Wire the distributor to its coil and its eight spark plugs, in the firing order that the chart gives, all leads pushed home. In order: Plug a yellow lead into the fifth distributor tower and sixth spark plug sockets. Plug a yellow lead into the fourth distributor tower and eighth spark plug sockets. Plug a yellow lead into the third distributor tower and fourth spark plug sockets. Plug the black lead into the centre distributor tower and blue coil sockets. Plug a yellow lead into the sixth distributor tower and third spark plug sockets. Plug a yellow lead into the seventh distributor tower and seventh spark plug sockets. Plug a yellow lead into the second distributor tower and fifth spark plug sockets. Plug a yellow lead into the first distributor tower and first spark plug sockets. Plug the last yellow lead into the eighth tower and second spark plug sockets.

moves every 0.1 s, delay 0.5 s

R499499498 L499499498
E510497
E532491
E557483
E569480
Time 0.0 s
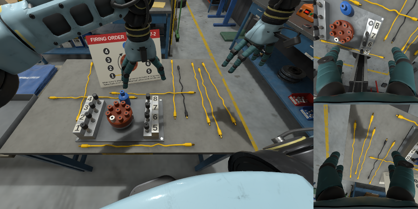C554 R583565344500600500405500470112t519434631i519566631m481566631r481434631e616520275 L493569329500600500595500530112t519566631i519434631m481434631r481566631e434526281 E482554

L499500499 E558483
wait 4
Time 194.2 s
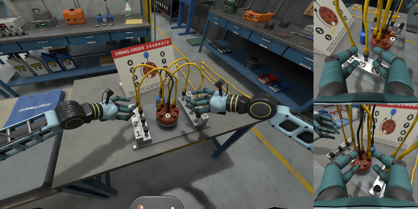C549 R542591336428546552559501580034t519475631i519525631m481525631r481475631e627571246 L473601336563554556567499425034t519525631i519475631m481475631r481525631e381569254 E500549

L498498500499501502500
hold
L500499499
hold
hold
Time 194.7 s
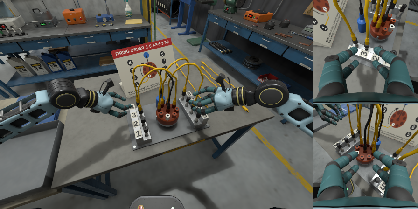C549 R544588332430559540550500587034t519475631i519525631m481525631r481475631e627570249 L468598334554574540560499420034t519525631i519475631m481475631r481525631e383567260 E500549

B500497502
B499493504
R501500499 B498489506
B498486508
B498482510
B497479512
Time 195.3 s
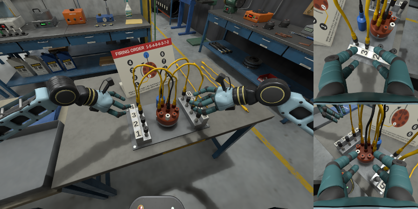C549 R544588331430560539549500587034t519475631i519525631m481525631r481475631e627569249 L468598335553575539559499420034t519525631i519475631m481475631r481525631e383568261 E500549

B496476514
B496472515
B496469517
B495466519
B495462521
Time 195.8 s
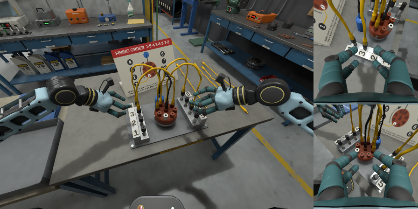C549 R544588331430560539549500587034t519475631i519525631m481525631r481475631e627570249 L468598335554575539559499420034t519525631i519475631m481475631r481525631e384568261 E500549

B495459523
B495456525
B494453527
B494451528
B493448529
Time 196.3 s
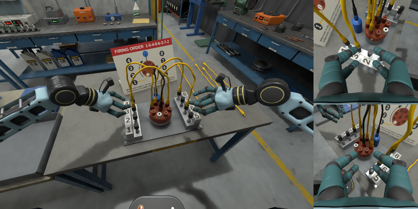C549 R544588331430560539549500587034t519475631i519525631m481525631r481475631e627570249 L468598335554575539559499420034t519525631i519475631m481475631r481525631e384568261 E500549

B493445530
B493443532
B493441533
B493439535
B493437536
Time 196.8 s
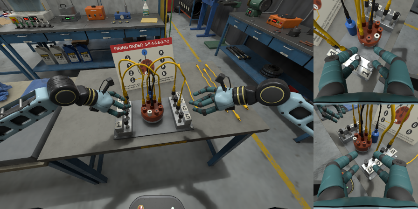C549 R544588331430560539549500587034t519475631i519525631m481525631r481475631e627570249 L468598335554575539559499420034t519525631i519475631m481475631r481525631e384568261 E500549

B492435537
B492433537
B492432538
B492430539
B492429540
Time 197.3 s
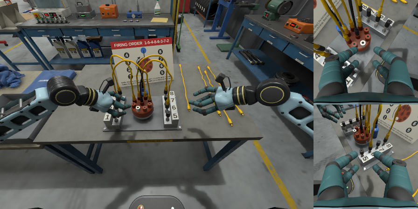C549 R544588331430560539549500587034t519475631i519525631m481525631r481475631e627570249 L468598335554575539559499420034t519525631i519475631m481475631r481525631e384568261 E500549

B492428540
B492428541
B491427541
B491426541
B492426541
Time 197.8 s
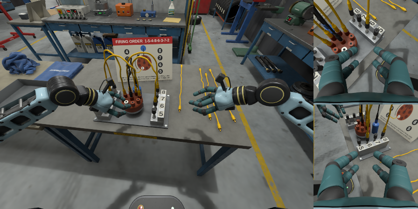C549 R544588332430560539549500587034t519475631i519525631m481525631r481475631e627570250 L468598335554575539559499420034t519525631i519475631m481475631r481525631e383568261 E500549

B492426542
B492426542
B492426542
B492427541
B491428541
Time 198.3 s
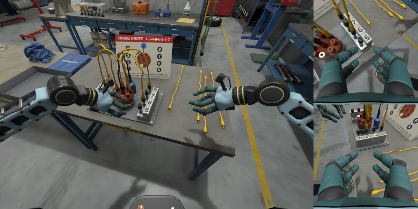C549 R544588331430560539549500587034t519475631i519525631m481525631r481475631e627570249 L468598335554575539559499420034t519525631i519475631m481475631r481525631e384568261 E500549

B491428540
B492429540
B492430539
B492432538
B492433538
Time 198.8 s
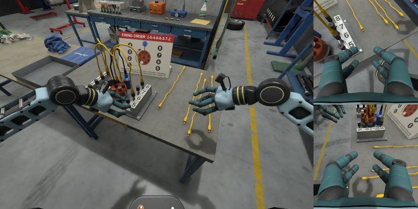C549 R544588332430560539549500587034t519475631i519525631m481525631r481475631e627570250 L468598335553575539559499420034t519525631i519475631m481475631r481525631e383568261 E500549

B493435537
B493436536
B493438534
B492440533
B493443532
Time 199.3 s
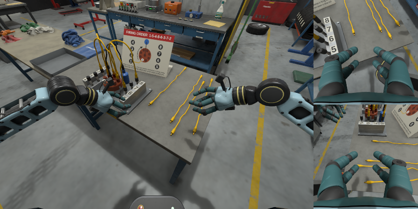C549 R544588332430560539549500587034t519475631i519525631m481525631r481475631e630570251 L468598335553575539559499420034t519525631i519475631m481475631r481525631e386568259 E500549

B493445531
B494448530
B494450528
B494453527
B494456525
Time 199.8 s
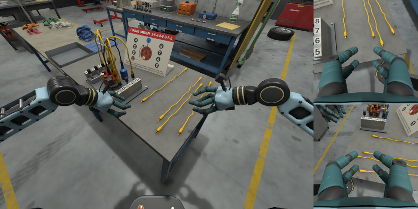C549 R544588331430560539549500587034t519475631i519525631m481525631r481475631e630570250 L468598335553575539559499420034t519525631i519475631m481475631r481525631e386568259 E500549

B495459523
B495462521
B495465520
B496468518
B496471516
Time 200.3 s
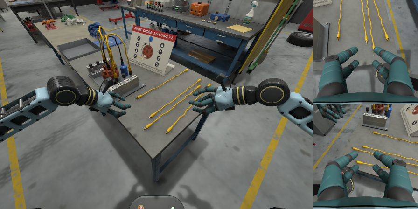C549 R544588331430560539549500587034t519475631i519525631m481525631r481475631e629570250 L468598335553575539559499420034t519525631i519475631m481475631r481525631e385568259 E500549

B496475514
B497479512
B498482510
B498485508
B498489506
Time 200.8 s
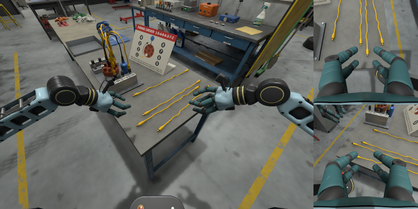C549 R544588331430560539549500587034t519475631i519525631m481525631r481475631e628570250 L468598335553575539559499420034t519525631i519475631m481475631r481525631e384568260 E500549

B499493504
hold
B501497502
B503494504
B506487508
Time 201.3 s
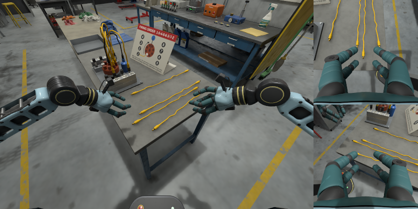C549 R544588331430560539549500587034t519475631i519525631m481525631r481475631e627570249 L468598335553575539559499420034t519525631i519475631m481475631r481525631e383568261 E500549

B510480512
B513474516
B517468520
B520463524
B522457527
